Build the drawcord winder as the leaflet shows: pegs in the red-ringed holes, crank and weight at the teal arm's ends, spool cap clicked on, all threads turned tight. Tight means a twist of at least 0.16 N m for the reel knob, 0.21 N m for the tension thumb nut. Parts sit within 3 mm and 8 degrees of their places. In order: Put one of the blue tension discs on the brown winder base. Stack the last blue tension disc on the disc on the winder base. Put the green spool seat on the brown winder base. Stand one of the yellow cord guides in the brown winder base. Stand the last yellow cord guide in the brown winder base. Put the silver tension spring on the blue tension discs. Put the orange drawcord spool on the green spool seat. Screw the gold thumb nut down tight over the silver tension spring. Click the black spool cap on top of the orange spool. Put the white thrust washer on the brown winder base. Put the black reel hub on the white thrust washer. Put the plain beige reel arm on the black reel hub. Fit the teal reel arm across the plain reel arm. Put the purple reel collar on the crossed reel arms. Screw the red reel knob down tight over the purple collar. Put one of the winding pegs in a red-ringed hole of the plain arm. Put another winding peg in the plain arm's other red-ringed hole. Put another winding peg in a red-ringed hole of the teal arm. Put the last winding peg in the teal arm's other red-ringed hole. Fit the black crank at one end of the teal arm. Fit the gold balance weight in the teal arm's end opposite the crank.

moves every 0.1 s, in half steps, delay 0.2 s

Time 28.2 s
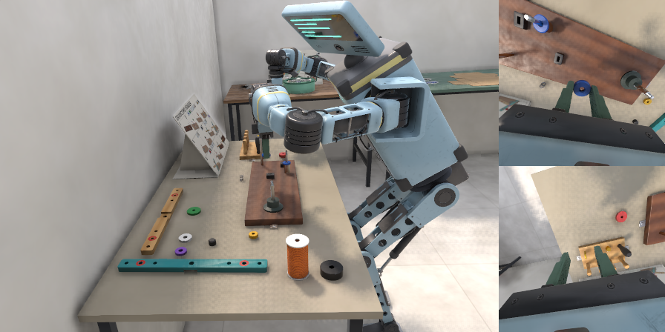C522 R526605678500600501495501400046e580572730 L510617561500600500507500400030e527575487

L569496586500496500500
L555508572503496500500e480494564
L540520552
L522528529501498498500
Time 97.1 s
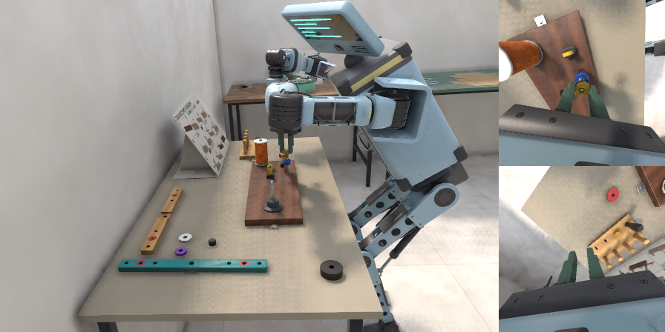C522 R526606678500600501446500416020e580571730 L526627584499600500569500427026e520568508

L500500500500616500500
L500500500500616500500
L500500500498616499500e499506502
L500500500498616499500
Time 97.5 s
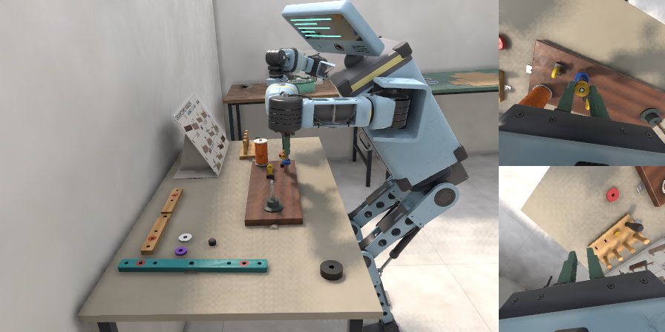C522 R526606678500600501446500416020e580571730 L526627584499600500488500401026e519570508

L501500498500616500500
L501500498500616500500e500504500
L501500498500616500500
L500500500500616500500
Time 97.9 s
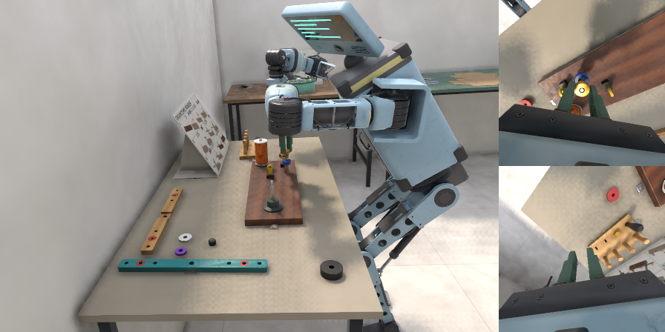C522 R526606678500600501446500416020e580572730 L526627584499600500415500447026e519572507

L500500500499616502500e500500500
L498500499499616502500
L498500499499616502500
L498500499499616502500
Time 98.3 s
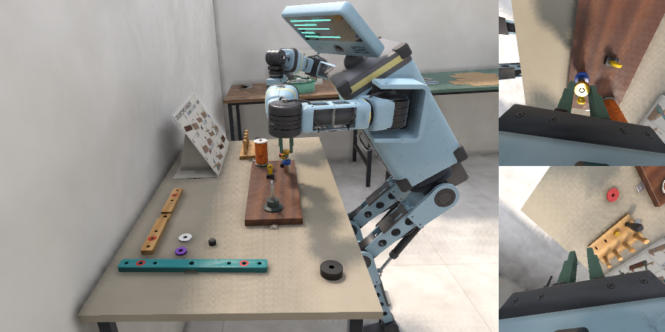C522 R526605678500600501446500416020e580571730 L526627584500600500405499532026e519573507

L498500499499616502500
L498500499500616500500e500498500
L498500499500616500500
L498500499499616502500
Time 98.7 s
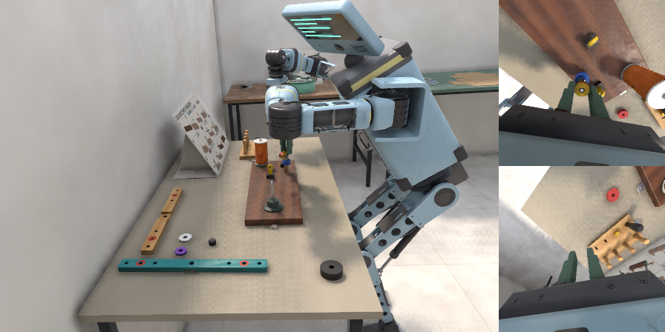C522 R526606678500600501446500416020e580571730 L526627584500600500465500594026e519574507

L500500500499616502500
L500500500500616500500
L500500500500616500500e500500497
L500500500500616500500
